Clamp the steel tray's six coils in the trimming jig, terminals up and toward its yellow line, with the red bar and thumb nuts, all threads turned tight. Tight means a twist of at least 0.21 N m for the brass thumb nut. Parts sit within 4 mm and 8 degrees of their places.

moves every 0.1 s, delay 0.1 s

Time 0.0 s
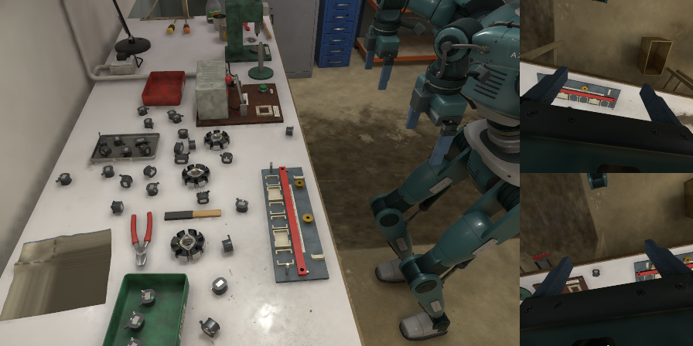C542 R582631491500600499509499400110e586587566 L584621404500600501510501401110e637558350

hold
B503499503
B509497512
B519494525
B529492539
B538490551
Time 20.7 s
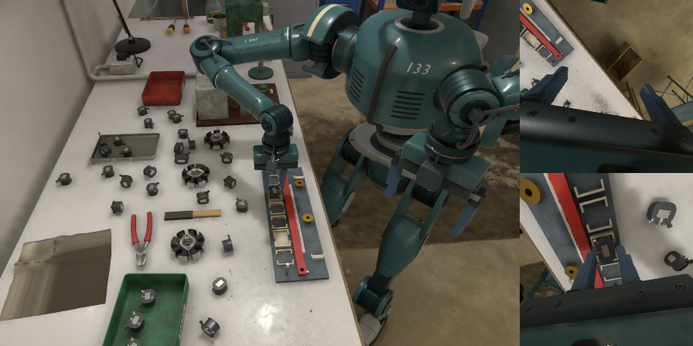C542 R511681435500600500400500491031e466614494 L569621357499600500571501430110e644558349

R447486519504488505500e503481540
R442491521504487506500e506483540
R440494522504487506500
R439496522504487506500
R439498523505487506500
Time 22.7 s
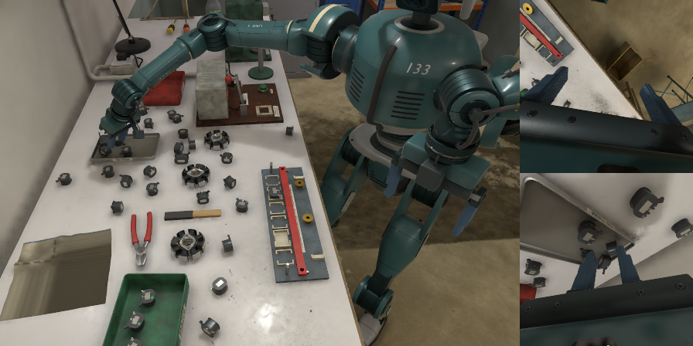C542 R388679480457588519449493414031e469606515 L569621357499600500571501430110e644558349

R482504504
R494501500500498501500
hold
hold
hold
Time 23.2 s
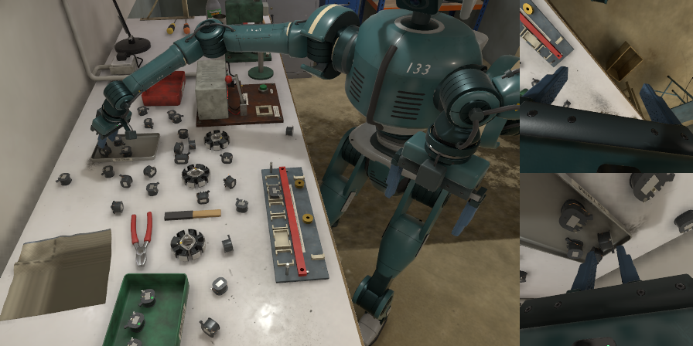C542 R381680482454587519453494412031e468609509 L569621357499600500571501430110e644558349

hold
R497509501
R493518503500499500500
R491521504
R491518503
R493513502
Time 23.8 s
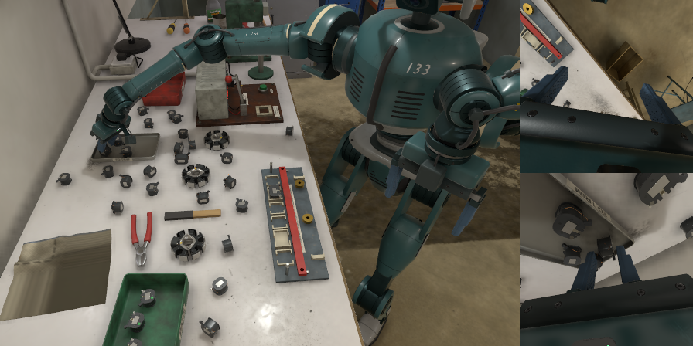C542 R379686483454587518454494411031e467612505 L569621357499600500571501430110e644558349

R495509502
hold
hold
R500500500
R500500500500500500469
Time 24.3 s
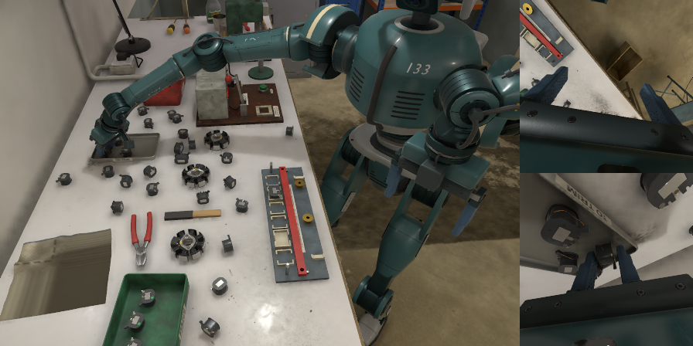C542 R377690484454587518454494411031e467615501 L569621357499600500571501430110e644558349

hold
hold
hold
hold
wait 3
R500485500
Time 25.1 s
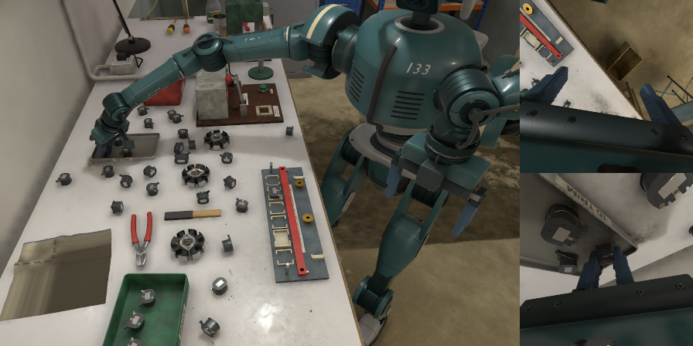C542 R377690484454587518454494411021e467615501 L569621357499600500571501430110e644558349

R502471499500501500500
R513464492498506499500
R527468482496513497500
R539476473494520496500
R547483468492524495500e500486506
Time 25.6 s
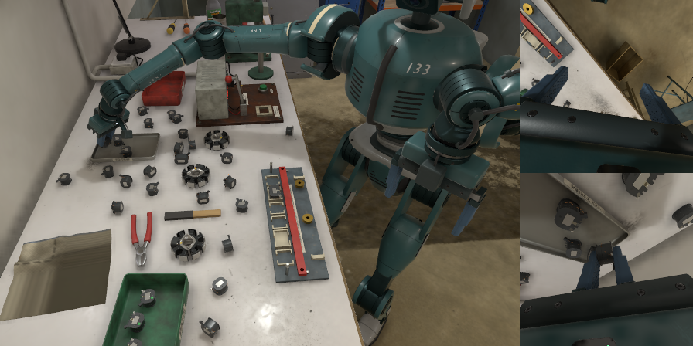C542 R384676479458589520444492418021e468607509 L569621357499600500571501430110e644558349

R551489466492527494500e501489501
R553492465493528494500e498493494
R553496463494528494500
R553498464495528495500
R553500464496529495500
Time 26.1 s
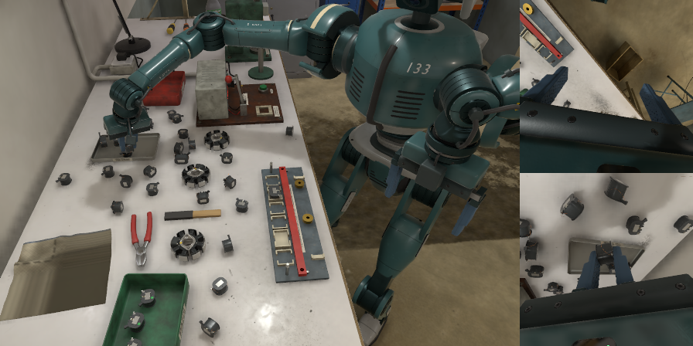C542 R408671463475594524414490450021e467603508 L569621357499600500571501430110e644558349

R553501463497529495500
R554501463498529495500
R554501463499529495500
R554500463500529495500e497500474
R552500464501528495500
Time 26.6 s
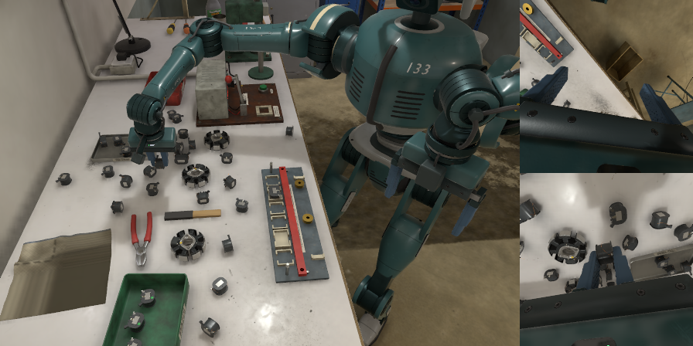C542 R435671444496596526400496500021e466604499 L569621357499600500571501430110e644558349

R552499464503528496500
R553500464504529496500
R552501464505528496500
R551503464505528496500
R551506464506528497500
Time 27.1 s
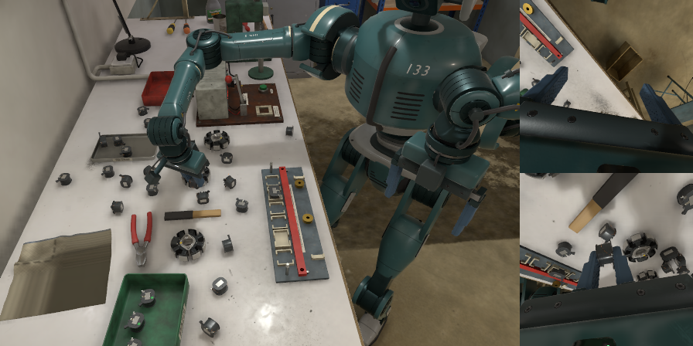C542 R463671425517594528412502548021e466606483 L569621357499600500571501430110e644559349

R551510465508527497500
R550513465508526496500
R547514466508525496500
R535519475506519498500
R522524485504512499500
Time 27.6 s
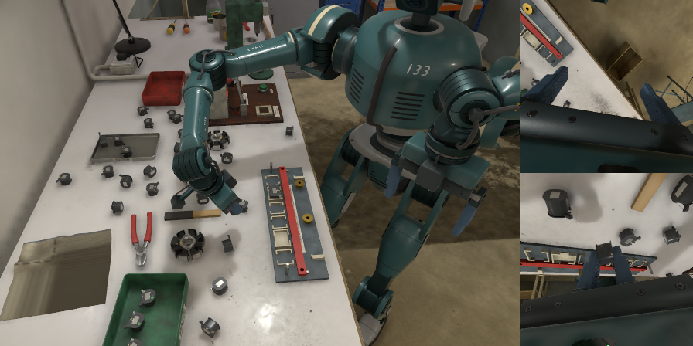C542 R491677406539588528448496585021e471614464 L569621357499600500571501430110e644559349

R509526494
R502525498
R499516500
R500506500500500500500
R500500500
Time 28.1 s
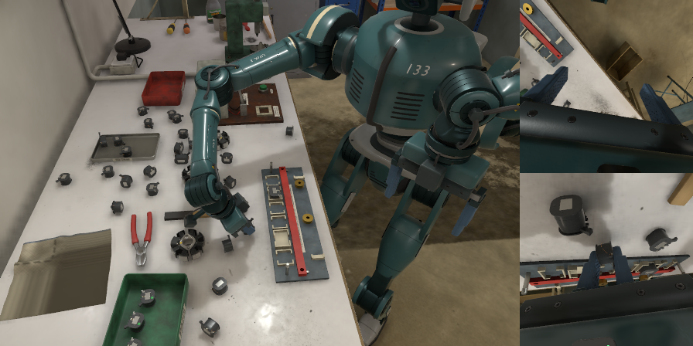C542 R495688403541587527454494588021e473619461 L569621357499600500571501430110e644559349

hold
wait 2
R500501500
R500503500
R500505500
R500505500
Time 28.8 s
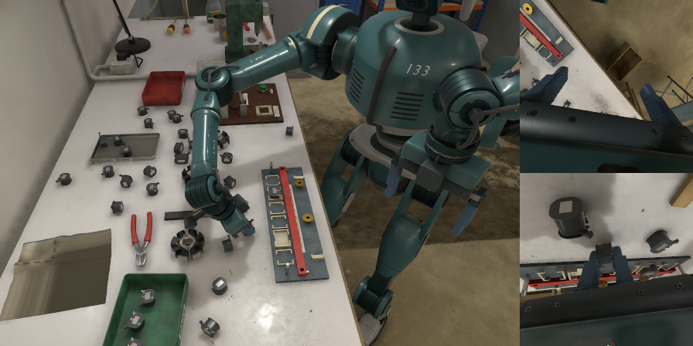C542 R495689403541587527454494588021e473620461 L569621357499600500571501430110e644559349

R500504500
R500503500
R500503500
R500503500
R500503500
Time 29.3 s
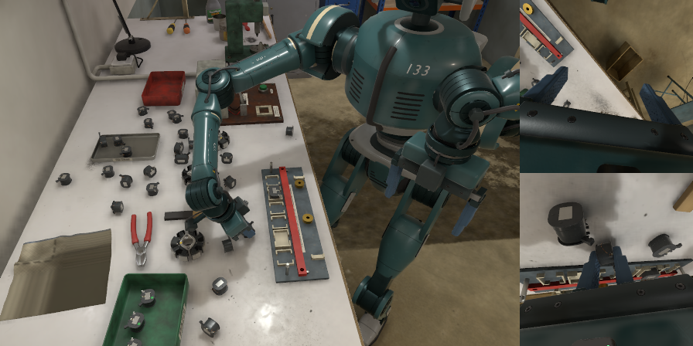C542 R495691403541587527454494588021e473621461 L569621357499600500571501430110e644559349

R500500500
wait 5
R500500500500500500510
R500500500500500500506
hold
hold
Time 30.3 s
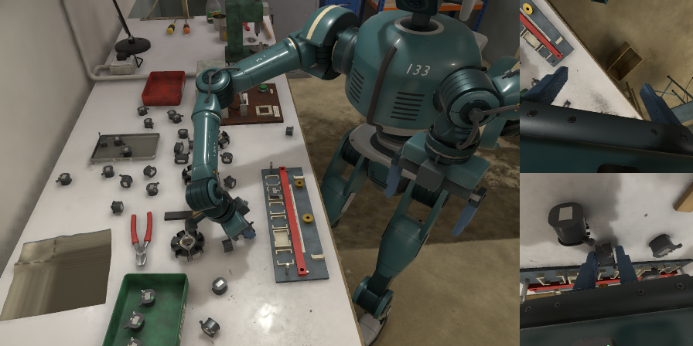C542 R495691403541587527454494588029e473621461 L569621357499600500571501430110e644559349

hold
hold
R495486497
R488472496500500500526
R477468507498500504500
R468473522497500507500
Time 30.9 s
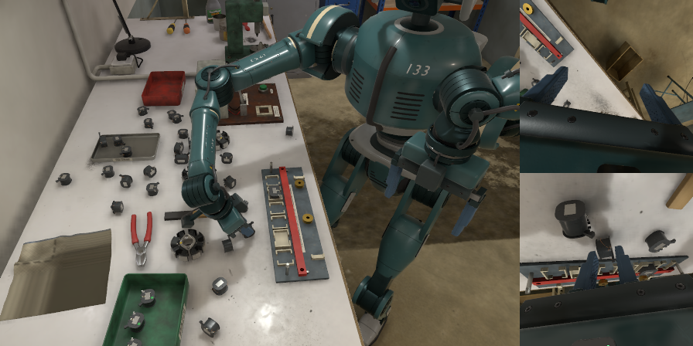C542 R493685402541587527454494588029e473618461 L569621357499600500571501430110e644559349

R459480534495501510500
R454486539495501511500
R452492541495501511500
R451494541495500512500
R451497541495500512500
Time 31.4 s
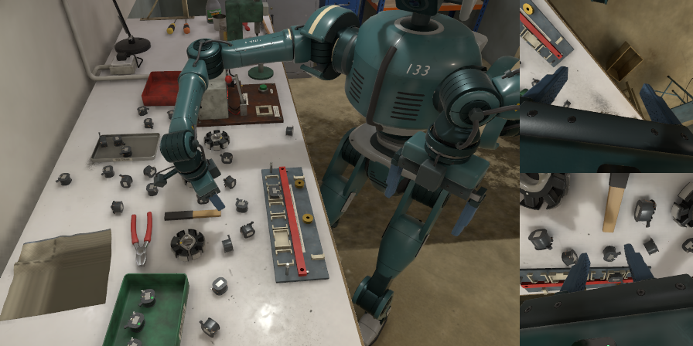C542 R471676418526595519456494589053e466609482 L569621357499600500571501430110e644559349

R451498542494501512500
R451500541494501512500
R450500541494501512500
R450500541494501512500e508496539
R450500541494501512500e510496537
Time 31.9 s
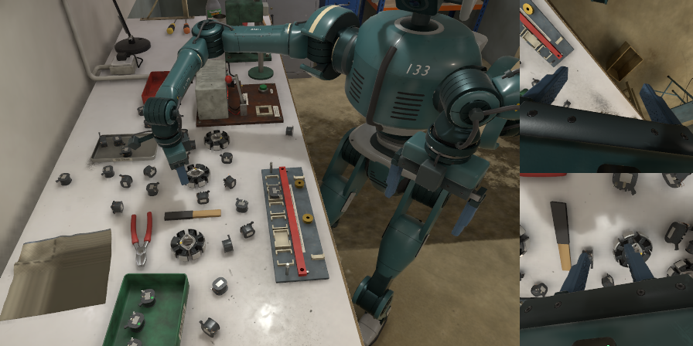C542 R445675440504600508458494591053e467607506 L569621357499600500571501430110e644559349

R451500541494500512500e510496533
R451501541494500512500
R450500541494501513500
R450500541494501513500
R450500541494501512500
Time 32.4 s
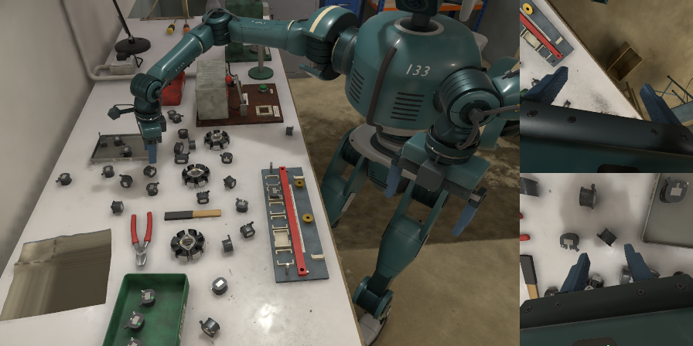C542 R416675463480598496461496592053e473606525 L569621357499600500571501430110e644559349

R450502541494501512500
R450504541493501512500
R452507540493501512500
R452509540493501512500
R454510537494500511500
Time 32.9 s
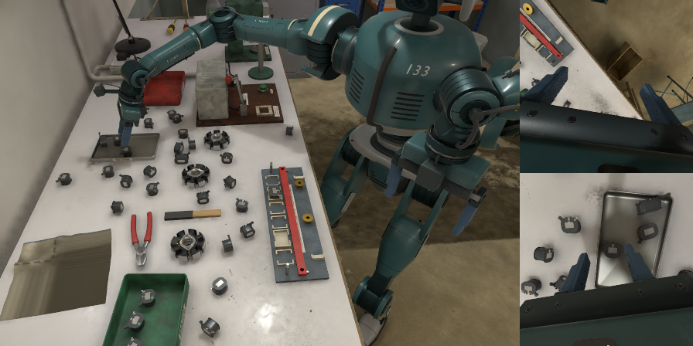C542 R393676483462592487463498593053e476607529 L569621357499600500571501430110e644559349

R461509531495500509500
R472507521496500507500
R486504510
R495502503499500502500
hold
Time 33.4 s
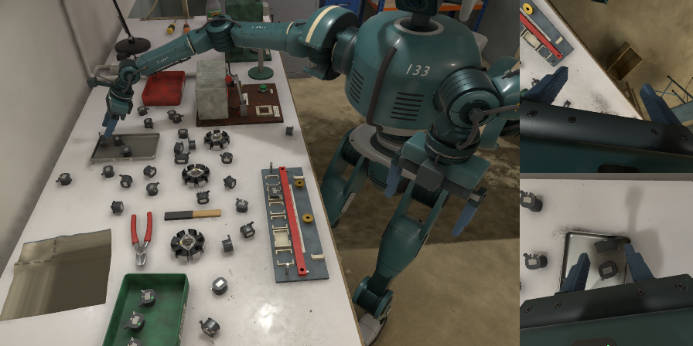C542 R376680497450584480463500593053e474612525 L569621357499600500571501430110e644559349

hold
R501500499
hold
R499505499
R496515498500499500500
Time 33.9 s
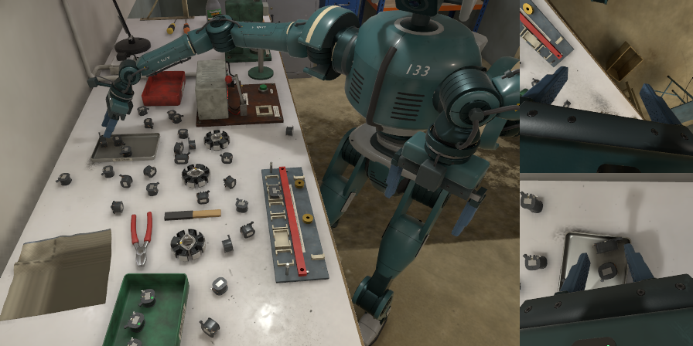C542 R376680497449584480463500593053e474612525 L569621357499600500571501430110e644559349

R494522496
R492522496
R491516496
R493512497
R495507498
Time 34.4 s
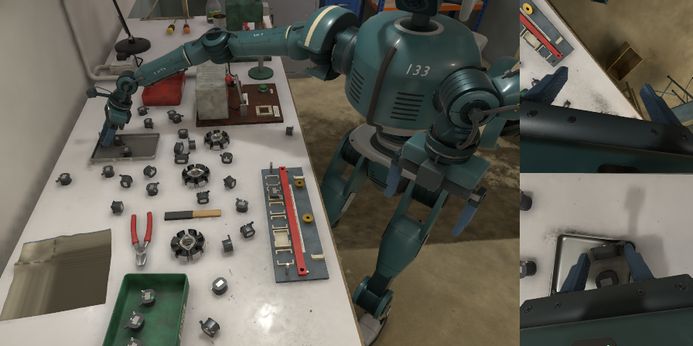C542 R373690495450584479462500593053e471619514 L569621357499600500571501430110e644559349

R498504499
hold
hold
R500501500500499500460
R500500500500499500460
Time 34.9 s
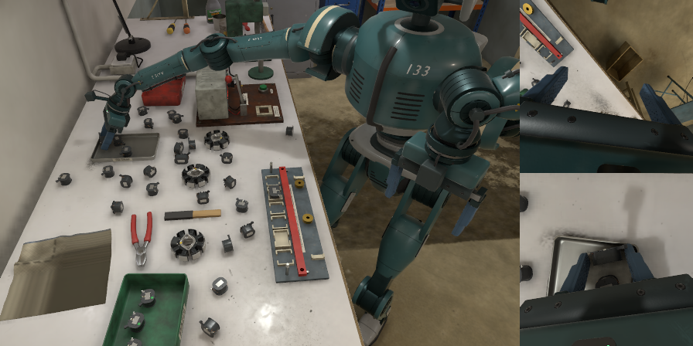C542 R372691495449584480462500593052e470620513 L569621357499600500571501430110e644559349

R500501499500500500460
R500500499500500500490
R500500500500500500490
R499500500500500500490
hold
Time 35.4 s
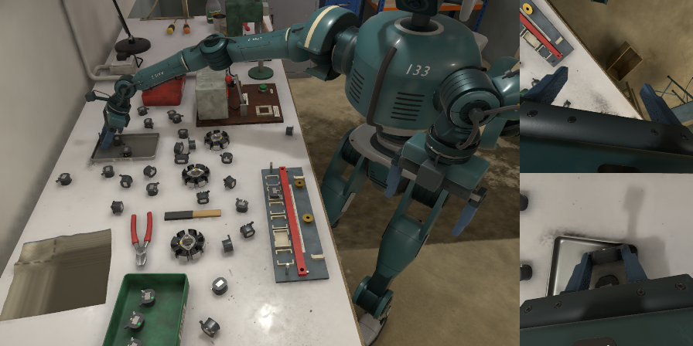C542 R372691495450584479462500592043e470620513 L569621357499600500571501430110e644559349

R500500500
hold
hold
hold
R500485500
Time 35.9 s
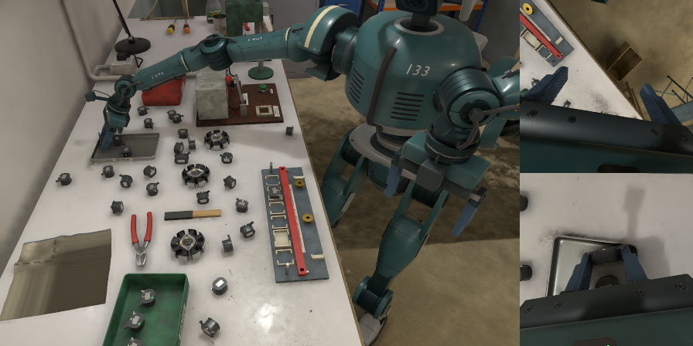C542 R372691495449584479462500592043e470620513 L569621357499600500571501430110e644559349

R502471498
R513466490500498499500
R526471479500495499500e510474534
R536476469500493499500e514476534
R542481463500492498500
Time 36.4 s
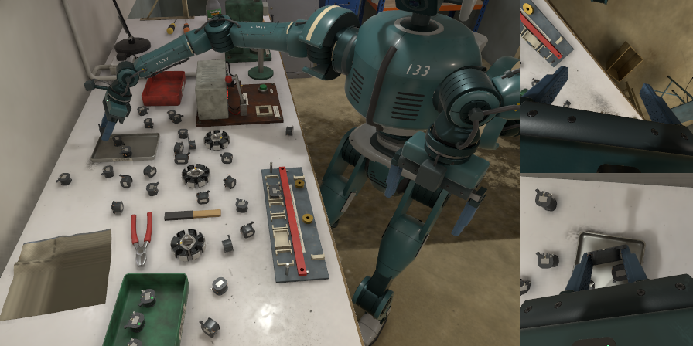C542 R381677487451584477456499590043e475608527 L569621357499600500571501430110e644559349

R545486459501491498500
R545488458501490498500
R545491458500490499500
R546494458500490499500
R547498458500491499500
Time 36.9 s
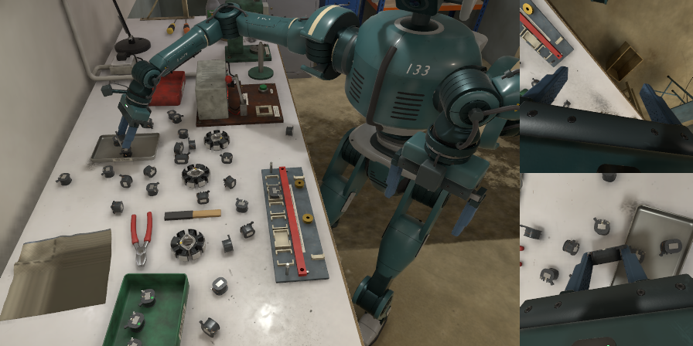C542 R402671468457585471443499582043e479606534 L569621357499600500571501430110e644559349

R546499458500491499500
R546500457500490499500
R546500457500490499500
R546500458500490499500
R546500459500490499500e490499485
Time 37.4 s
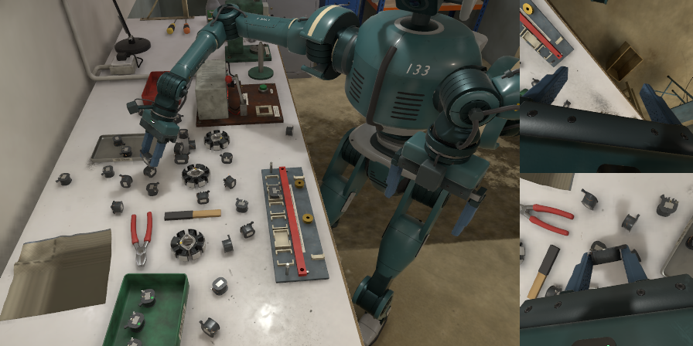C542 R426671446463586464430500572043e478606533 L569621357499600500571501430110e644559349

R546500458500490500500e488499479
R546499458500490500500
R546500458500490500500
R546500458499490500500
R546501459499491500500
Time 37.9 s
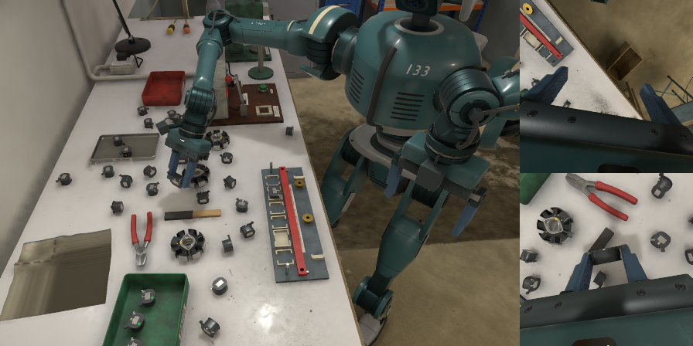C542 R452671422471586458418500557043e471607519 L569621357499600500571501430110e644559349

R546501458499491500500e488504461
R546503458499490500500e489503459
R545505459499490500500e492507456
R545508460499491501500e494510455
R545511459498491501500e497510452
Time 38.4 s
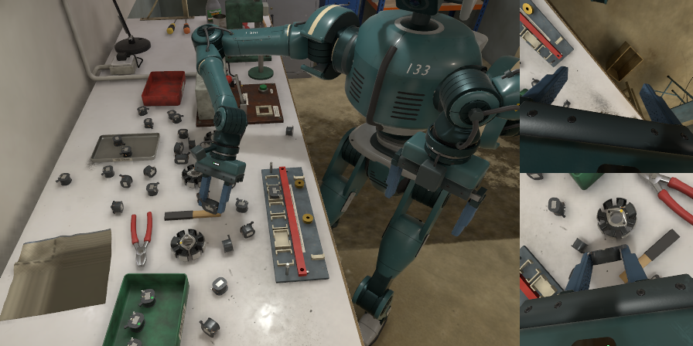C542 R474672403478585453410501543043e467610503 L569621357499600500571501430110e644559349

R544513460498491501500
R542515462499491500500
R532519471499493500500
R519523482499496500500
R508526493499498500500
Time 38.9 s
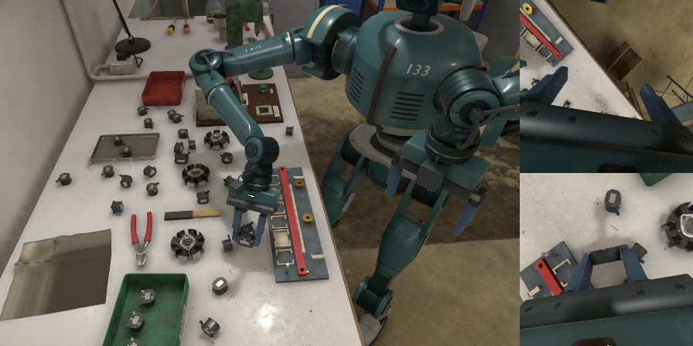C542 R495682384484584448405500530043e468619477 L569621357499600500571501430110e644559349

R503526499
R500517501
hold
hold
hold
R500501500
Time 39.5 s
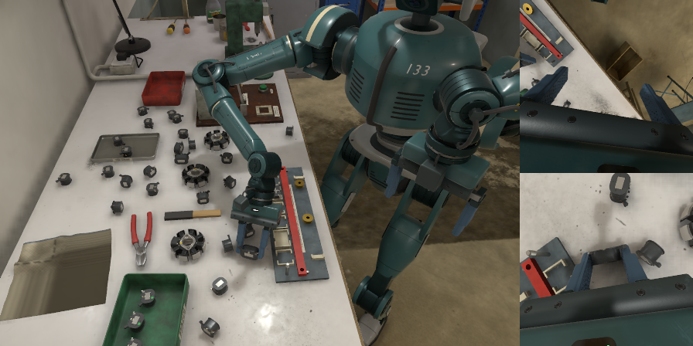C542 R496689384484584448404500529043e469623477 L569621357499600500571501430110e644559349

R500503500e500498497
R500505500
R500504499
R500504500
R500504500
